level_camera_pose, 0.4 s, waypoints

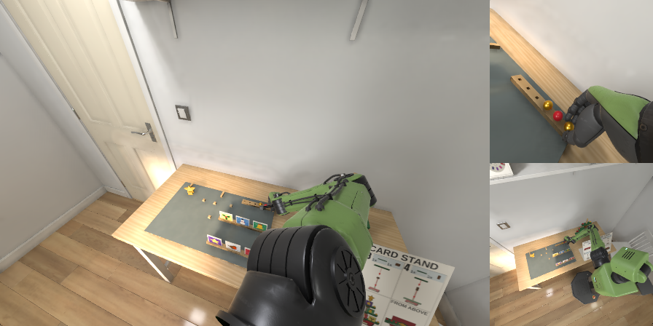R 146 744 546, 1 99 10, 5 -11 99, 20, tips 15 29 125, 24 63 126, 7 65 126, -10 41 61. Base. Head -60 39. Camera 782, 0 63 78, 100 0 0
R537686387501599510505489599020t500500500i500500500m500500500r500500500 B500500500 E500500

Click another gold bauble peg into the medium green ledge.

R536686387502599511506489599028t500496500i500505500m500504500r500499504
